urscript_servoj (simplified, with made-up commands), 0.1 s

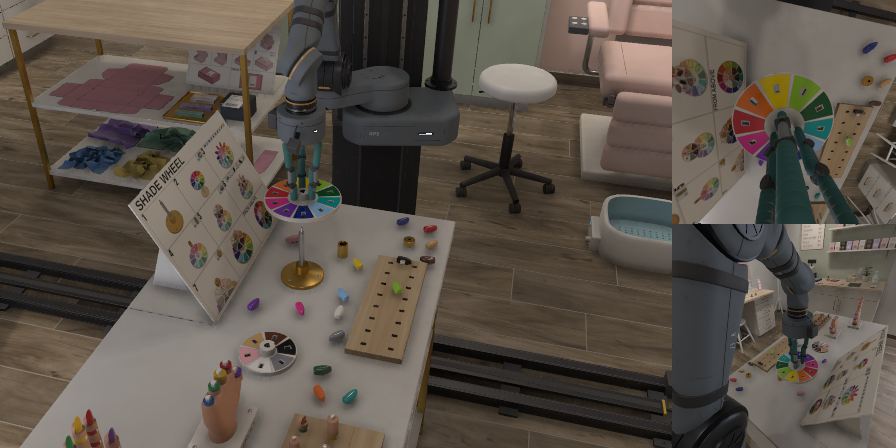R joints 66 -57 18 107 -18 65 119, 449 -196 163, -1 0 -100, -57 82 0, 29. Torso joints 702. Base. Camera 1769 -139 985, -82 1 -57, 1 100 1
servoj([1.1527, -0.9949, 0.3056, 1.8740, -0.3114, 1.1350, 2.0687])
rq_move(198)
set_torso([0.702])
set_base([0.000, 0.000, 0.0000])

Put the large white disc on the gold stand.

servoj([1.1513, -0.9952, 0.3031, 1.8747, -0.3130, 1.1353, 2.0726])
rq_move(255)
set_base([0.000, 0.000, -0.0001])
